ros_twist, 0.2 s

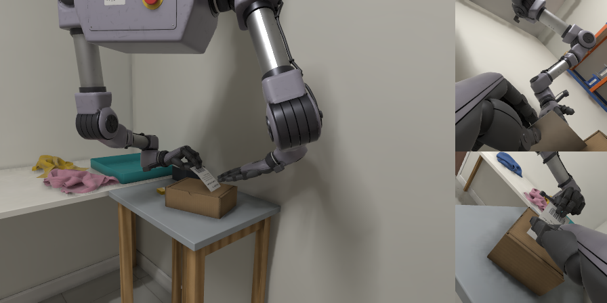R 238 -211 81, 8 20 -98, 15 96 21, 28, tips 55 104 74, 30 141 101, 5 153 102, -20 144 98, -44 122 86. L 279 -23 144, -14 -88 -46, 11 45 -89, 0, tips 15 -41 123, 21 -53 124, 5 -52 124, -12 -43 56, -28 -40 51. Base. Camera -634 -351 391, 96 23 -19, 24 -97 4

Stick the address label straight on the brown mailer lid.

right_twist: {linear: {x: 0.013, y: 0.093, z: -0.019}, angular: {x: 0.00, y: 0.00, z: 0.00}}
right_gripper: {position: 0.027}
right_thumb: {thumb_x: 0.000, thumb_y: 0.000, thumb_z: 0.000}
right_index: {index_x: 0.000, index_y: -0.020, index_z: 0.021}
right_middle: {middle_x: 0.000, middle_y: 0.000, middle_z: 0.000}
right_ring: {ring_x: 0.000, ring_y: 0.000, ring_z: 0.000}
right_little: {little_x: 0.000, little_y: 0.000, little_z: 0.000}
left_twist: {linear: {x: 0.006, y: 0.045, z: -0.079}, angular: {x: 0.00, y: 0.00, z: 0.00}}
left_gripper: {position: 0.000}
left_thumb: {thumb_x: 0.000, thumb_y: 0.000, thumb_z: 0.000}
left_index: {index_x: 0.000, index_y: 0.000, index_z: 0.000}
left_middle: {middle_x: 0.000, middle_y: 0.000, middle_z: 0.000}
left_ring: {ring_x: 0.000, ring_y: 0.000, ring_z: 0.000}
left_little: {little_x: 0.000, little_y: 0.000, little_z: 0.000}
cmd_vel: {linear: {x: 0.000, y: 0.000}, angular: {z: 0.00}}
